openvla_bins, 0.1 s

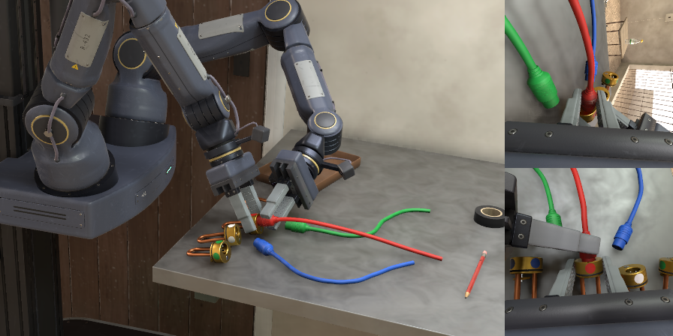R 3 98 1528, 39 92 5, -40 22 -89, 37. L 33 90 1518, -48 71 -52, -35 -69 -63, 20. Camera 1527, 4 -92 -39

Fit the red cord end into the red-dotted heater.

129 128 127 128 128 127 0 127 128 127 130 132 127 0
